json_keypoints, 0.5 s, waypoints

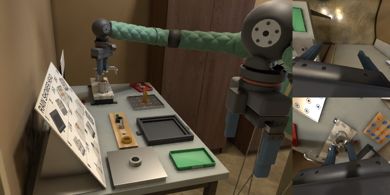R 884 -330 159, 0 0 -100, 56 83 0, 32. L 560 469 252, 0 0 -100, 0 100 0, 110. Base. Camera 784 811 493, -10 -92 -38, -99 9 5
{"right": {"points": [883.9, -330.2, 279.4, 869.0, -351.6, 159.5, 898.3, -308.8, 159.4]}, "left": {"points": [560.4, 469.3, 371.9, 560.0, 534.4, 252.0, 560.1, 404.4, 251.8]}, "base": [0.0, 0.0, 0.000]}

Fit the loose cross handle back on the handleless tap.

{"right": {"points": [883.9, -330.4, 262.5, 871.8, -347.8, 142.5, 895.6, -313.0, 142.5]}, "left": {"points": [560.3, 469.1, 371.9, 560.0, 534.3, 252.0, 560.2, 404.3, 251.8]}}
